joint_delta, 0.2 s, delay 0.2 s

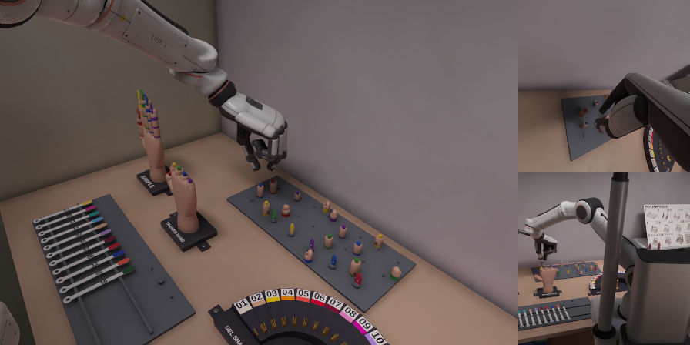R joints -45 51 70 -66 65 81, 676 437 116, 5 -2 -100, 90 -44 6, 3, tips 21 49 176, 22 84 178, 9 62 106, -14 57 94, -30 55 85. Torso joints 519. Base. Camera 372 -213 548, 34 77 -54, 92 -40 2

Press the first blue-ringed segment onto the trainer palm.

R484579393488614513501t500500500i500500500m500500500r500500500l500500500 B500500500
